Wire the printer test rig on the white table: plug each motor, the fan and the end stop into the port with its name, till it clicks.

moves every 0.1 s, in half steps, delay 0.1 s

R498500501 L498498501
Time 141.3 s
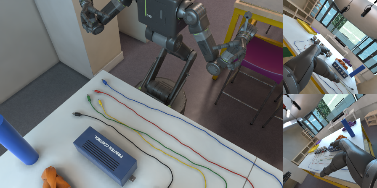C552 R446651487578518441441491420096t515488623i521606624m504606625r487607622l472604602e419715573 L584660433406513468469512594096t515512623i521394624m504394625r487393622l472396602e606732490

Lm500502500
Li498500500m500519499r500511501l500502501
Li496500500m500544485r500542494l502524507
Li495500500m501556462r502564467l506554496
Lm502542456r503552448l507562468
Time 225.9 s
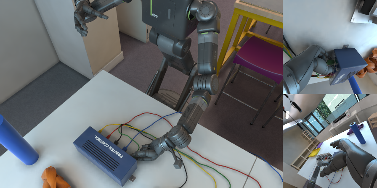C552 R451629450578518440440491420096t515488623i521606624m504606625r487607622l472604602e417679553 L488725348401509490491401494012t515473625i515435625m506456572r490460565l478460558e573695421

L513500521m500500502
L508498512l501501501
L502498506
hold
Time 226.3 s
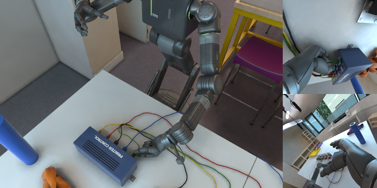C552 R451629450578518440440491420096t515488623i521606624m504606625r487607622l472604602e417679553 L490725351401509489491401494010t515471625i515435626m506456574r490460566l479461559e576697423

hold
hold
Lt500497500i501503500
Lt500495500i501505500
Lt500495500i501505500
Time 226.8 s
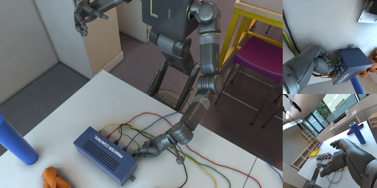C552 R451629450578518440440491420096t515488623i521606624m504606625r487607622l472604602e417679553 L490725351401509490491401494008t515469625i516437626m506456574r490460566l479461560e576697423

Lt500495500i500505500
L501496502t500495500i500505500
Lt500500499i500505500
Lt500495498i501505498
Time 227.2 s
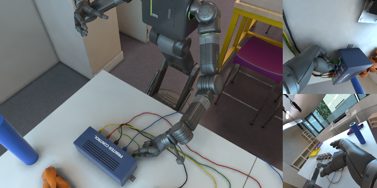C552 R451629450578518440440491420096t515488623i521606624m504606625r487607622l472604602e417679553 L490725351401509490491401494001t515465625i516442626m506456574r490460566l479461560e576697423

Lt500492497i501508497m500500498r500500498l500499498
Li501506497m500500497l500500498
Lt501493498i501506498r500500497l500500498
Lt501492498i501507498m500500497l500500498
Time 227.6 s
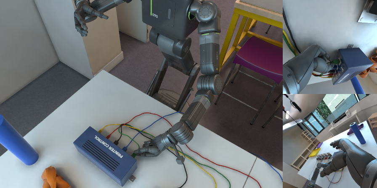C552 R451629450578518440440491420096t515488623i521606624m504606625r487607622l472604602e417679553 L490725352401509490491401494000t514462624i516444625m506456571r490460564l479461558e576697423

Lt502491498i502508497m500500497r500500497l500499498
Lt502490497i502510496m500500497l501499498
Lt502490497i502511496m500500497r500500497l500499498
L500496500t502489496i502512496r500499498l500499498
L497494497t502488496i502513495
L496492495t502486495i502514494
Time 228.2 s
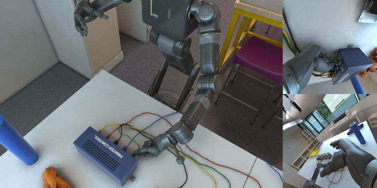C552 R451629450578518440440491420096t515488623i521606624m504606625r487607622l472604602e417679553 L490725352401509490491401494000t514461624i517444625m506456567r490459560l478459554e576697423

L494490493t502486495i502515494
L492490494t503485494i503516493
L491488492t503484494i503518493r499499499
L491486490t503483493i503519492m500500499
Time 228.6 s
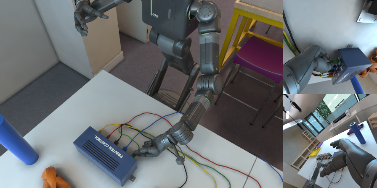C552 R452628451578518440440491420096t515488623i521606624m504606625r487607622l472604602e417679553 L490725351401510490491401493000t514460623i516444625m506456567r490459560l478459554e575696422

L488484489
L486484488t504482492i504522490l500500499
L485482486
L484482482t505481492i505525489m500500499r500499499
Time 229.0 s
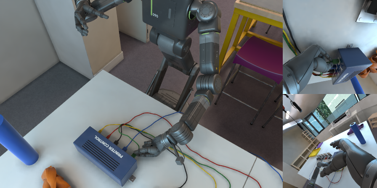C552 R452628451578518440440491420096t515488623i521606624m504606625r487607622l472604602e417679553 L490724351401511490490401492000t513458622i516443626m506456566r490458559l478459553e574695422

L482480480t504480491i504526488
L482480480
L482482480t505479490i505528486m500500499r500500499l501500499
L482482480t506478490i506530486m500500498
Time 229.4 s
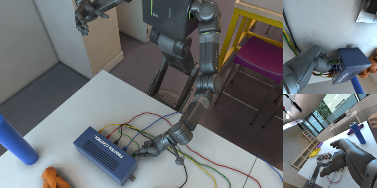C552 R452628451578518440440491420096t515488623i521606624m504606625r487607622l472604602e417679553 L490724351401512491489401492000t513457622i516442626m506455565r490458558l478459552e574695421

Lt506477489i506531485r500500498
hold
Lt506476488i507532484r500499499l500499499
L479482479
L479480477
L476480476
L476478476
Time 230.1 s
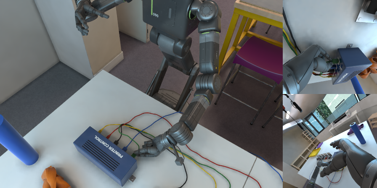C552 R452628451578518440440491420096t515488623i521606624m504606625r487607622l472604602e417679553 L490724351401512491489401492000t512456622i516441626m507455564r490457556l478458551e573694421

hold
hold
L475478474
L473476473
L472476471
